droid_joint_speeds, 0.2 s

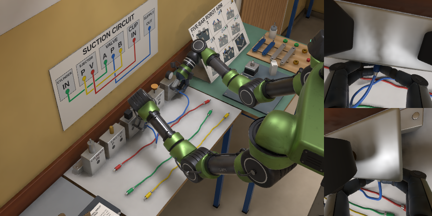R joints 17 40 62 62 -103 90, 698 -258 41, 12 33 -94, -6 -94 -34, 6, tips 0 -11 127, 12 12 131, -12 11 130. L joints -15 38 71 35 -87 110, 698 -1 42, 16 1 -99, 6 -100 0, 6, tips 0 10 127, 12 -12 130, -12 -13 129. Torso joints 522. Base. Camera -97 996 1384, 41 -59 -70, -82 -57 0

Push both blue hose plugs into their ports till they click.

[0.00, 0.02, -0.04, -0.01, 0.01, -0.01, 1.00, 0.000, 0.000, 0.000, 0.000, 0.000, 0.000, 0.000, 0.000, 0.000, 0.01, 0.09, -0.17, 0.01, 0.06, -0.05, 1.00, 0.000, 0.000, 0.000, 0.000, 0.000, 0.000, 0.000, 0.000, 0.000, 0.000, -0.002, 0.000, 0.00]
